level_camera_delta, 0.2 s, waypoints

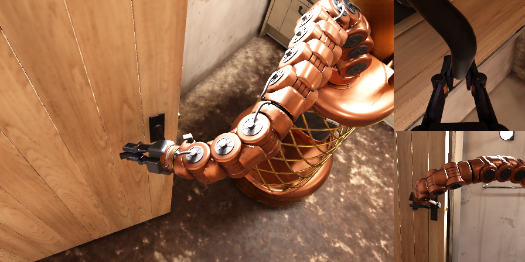R -93 900 380, -78 54 33, 28 76 -58, 15. Camera 1915, 8 89 44, 100 -8 0

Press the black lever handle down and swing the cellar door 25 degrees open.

R499501499501499499525
